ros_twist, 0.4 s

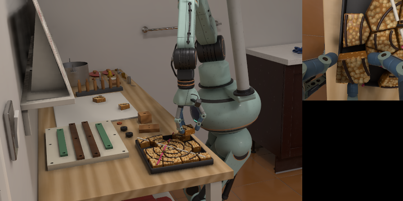R 220 431 926, 0 0 -100, 94 -33 0, 51, tips 0 -34 147, 29 17 147, -29 17 146. Base. Camera 566 1704 1418, -16 -95 -28, -98 19 -6

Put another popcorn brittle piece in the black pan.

twist: {linear: {x: 0.000, y: -0.003, z: -0.025}, angular: {x: 0.01, y: -0.14, z: 0.00}}
gripper: {position: 0.037}
thumb: {thumb_x: 0.000, thumb_y: 0.000, thumb_z: 0.000}
index: {index_x: 0.000, index_y: 0.000, index_z: 0.000}
middle: {middle_x: 0.000, middle_y: 0.000, middle_z: 0.000}
cmd_vel: {linear: {x: 0.000, y: 0.000}, angular: {z: 0.000}}
